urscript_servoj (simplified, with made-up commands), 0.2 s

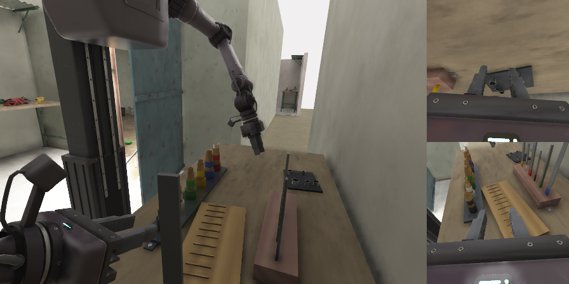R joints 31 75 -97 82 2 59 29, 305 -294 161, 16 91 -37, 98 -18 0, 38. L joints 54 72 -108 101 -14 -20 -93, 403 330 105, 38 -11 -92, 27 96 0, 36. Torso joints 931. Base. Camera 505 -513 379, -33 90 -28, 94 34 2
right: servoj([0.5395, 1.3095, -1.6846, 1.4386, 0.0349, 1.0224, 0.5053])
right: rq_move(168)
left: servoj([0.9339, 1.2485, -1.8899, 1.7596, -0.2393, -0.3491, -1.6151])
left: rq_move(173)
set_torso([0.931])
set_base([0.000, 0.000, 0.0000])

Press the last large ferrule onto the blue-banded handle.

right: servoj([0.5390, 1.3088, -1.6843, 1.4376, 0.0353, 1.0233, 0.5056])
left: servoj([0.9498, 1.1291, -1.8541, 1.5481, -0.2941, -0.2314, -1.6195])
set_base([0.000, 0.000, -0.0001])
